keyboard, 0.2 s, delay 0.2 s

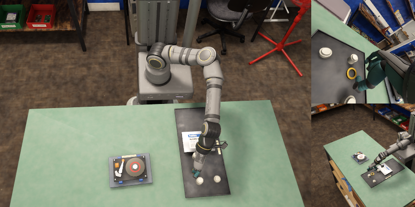R 218 1137 326, 0 100 0, -41 0 -91, 28, tips 13 11 90, 13 68 91, 5 37 62. Base. Camera 1190, 3 87 50, 100 -3 0

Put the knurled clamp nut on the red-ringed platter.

> d1 f1 x1
